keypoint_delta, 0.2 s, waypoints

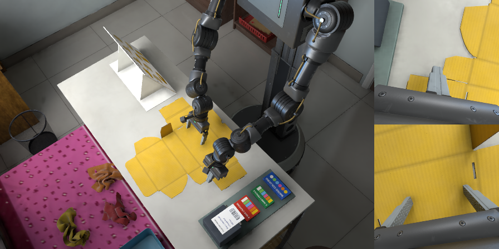R -69 1505 914, -21 97 -14, -57 0 82, 110. L -9 1475 656, -31 93 -22, -57 1 82, 0. Base. Camera 1522, -6 84 54, 100 7 0

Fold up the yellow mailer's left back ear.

R499508502506499497499501504 L495521500498500503504500496 B500500500
